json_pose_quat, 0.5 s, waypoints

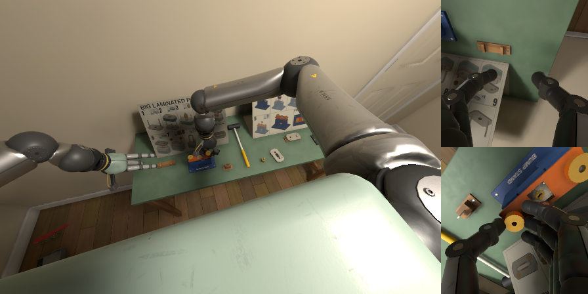R 482 -62 961, 0 0 -100, 66 75 0, 20, tips 0 -20 145, 23 18 146, 0 18 147, -23 15 146. L 468 268 1018, 25 -19 -95, 8 98 -18, 44, tips 0 31 145, 23 -103 129, 0 -30 147, -23 -103 129. Base. Head -16 58. Camera 121 -18 1601, 50 -15 -85, -28 -96 0
{"right": {"position": [0.482, -0.062, 0.961], "rotation": [0.003, -0.353, -0.935, -0.001], "gripper": 0.020, "thumb": [0.000, -0.020, 0.145], "index": [0.023, 0.018, 0.146], "middle": [0.000, 0.018, 0.147], "ring": [-0.023, 0.015, 0.146]}, "left": {"position": [0.468, 0.268, 1.018], "rotation": [0.128, 0.026, 0.987, -0.095], "gripper": 0.044, "thumb": [0.000, 0.031, 0.145], "index": [0.023, -0.103, 0.129], "middle": [0.000, -0.030, 0.147], "ring": [-0.023, -0.103, 0.129]}, "base": [0.000, 0.000, 0.000], "head": [-0.286, 1.021]}

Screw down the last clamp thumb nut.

{"right": {"position": [0.482, -0.063, 0.961], "rotation": [0.002, -0.689, -0.725, 0.000], "gripper": 0.005, "thumb": [0.000, -0.015, 0.144], "index": [0.023, 0.017, 0.146], "middle": [0.000, 0.014, 0.146], "ring": [-0.023, 0.016, 0.146]}, "head": [-0.284, 1.019]}
